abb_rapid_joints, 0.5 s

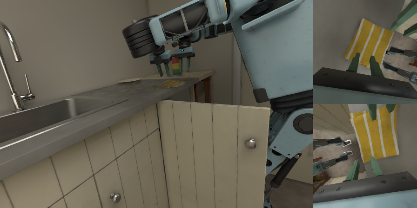R joints 108 33 -93 117 89 -76 -4, 401 -69 983, 0 19 -98, 100 -5 -1, 33. L joints 91 30 -75 104 82 -79 -13, 470 43 980, 5 -37 -93, -99 -12 0, 30. Torso joints 469. Base. Camera 5 830 1064, 55 -79 -26, -83 -54 -12
T_ROB_R: MoveAbsJ [107.8,33.3,-93.2,116.5,89.2,-76.3,-4.0], vmax, fine, tool0;
T_ROB_R: g_MoveTo 33.0;
T_ROB_L: MoveAbsJ [91.3,30.5,-74.6,104.1,81.8,-78.6,-12.6], vmax, fine, tool0;
T_ROB_L: g_MoveTo 30.1;
Set_torso [469.0];
Set_base [0.0,0.0,0.0];

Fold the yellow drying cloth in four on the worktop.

T_ROB_R: MoveAbsJ [107.8,33.3,-93.2,116.6,89.3,-76.3,-4.0], vmax, fine, tool0;
T_ROB_L: MoveAbsJ [93.0,26.7,-74.9,94.3,83.6,-78.2,-19.1], vmax, fine, tool0;
Set_base [-37.6,2.2,0.5];
